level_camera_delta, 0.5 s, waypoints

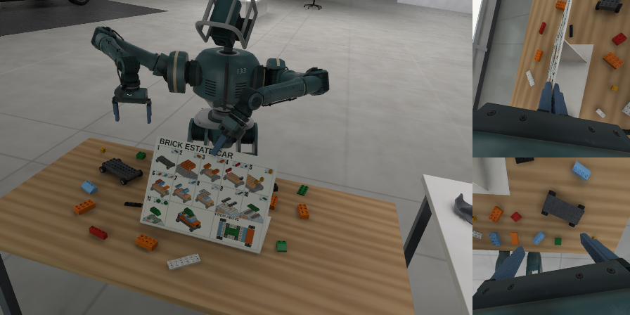R -353 590 1253, 0 100 0, -100 0 0, 110. L -27 576 1013, -51 80 -33, 24 50 83, 3. Base. Camera 828, 4 50 86, 100 -7 0

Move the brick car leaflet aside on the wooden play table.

R500500500 L520458495500493500497
